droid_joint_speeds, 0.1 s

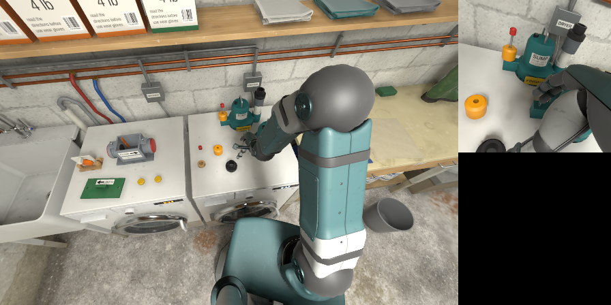R joints -28 31 134 -27 35, 469 258 180, -1 39 -92, 100 2 0, 84, tips 15 -3 124, 21 97 126, 4 96 126. Torso joints 792. Base. Head 15 58. Camera 6 191 879, 51 14 -85, 26 -97 0

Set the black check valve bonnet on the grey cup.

[-0.20, 0.62, -0.11, -0.53, -0.01, 0.12, 0.000, 0.000, 0.000, 0.000, 0.000, 0.000, 0.000, 0.000, 0.000, 0.000, 0.000, 0.000, 0.00, 0.00, 0.00]
